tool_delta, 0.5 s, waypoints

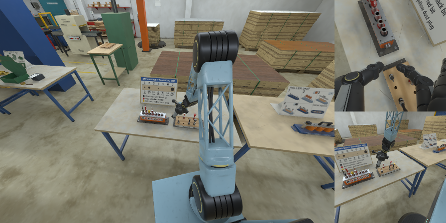R 69 754 717, -37 88 30, 54 -5 84, 30, tips 0 -28 176, 30 124 157, 0 26 178, -30 125 157. Camera 907, 0 71 71, 100 0 0

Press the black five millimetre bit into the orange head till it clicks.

R450513498495491505499t500499500i500500500m500500500r500501500
